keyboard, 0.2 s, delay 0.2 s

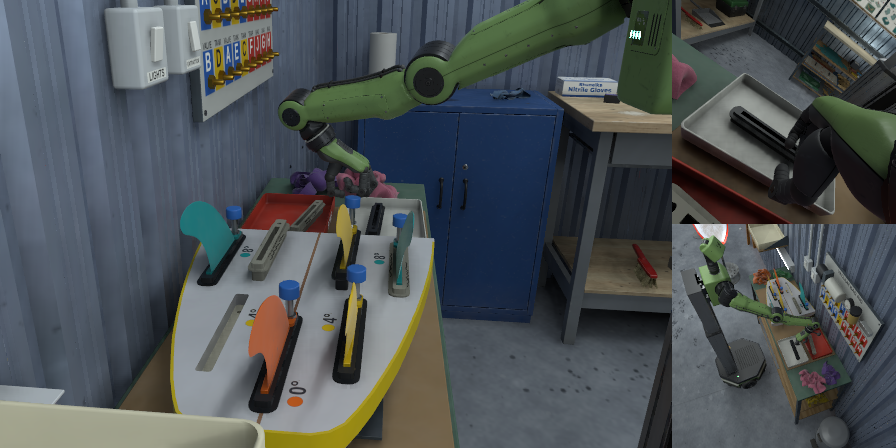R 37 410 1192, 1 100 4, 100 -1 -7, 12, tips 17 27 106, 17 66 107, 6 43 74, -10 41 66. Base. Camera 485, 0 36 93, 100 -1 0

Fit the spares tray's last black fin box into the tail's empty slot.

> d5 r2 w1 j1 x1 ring 0 0 1 B -9 0 -1.2
